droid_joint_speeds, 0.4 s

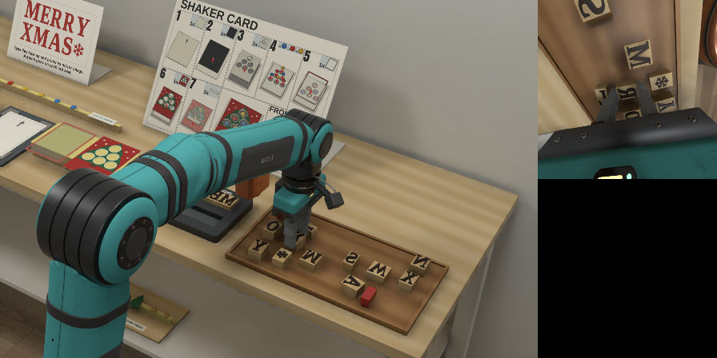R joints -5 9 102 0 68 -88, 726 52 836, 0 0 -100, -100 -4 0, 33. Camera -375 -634 1923, 66 46 -59, 59 -81 4

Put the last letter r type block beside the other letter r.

[-0.04, -0.02, -0.13, 0.00, 0.16, 0.39, 0.78]
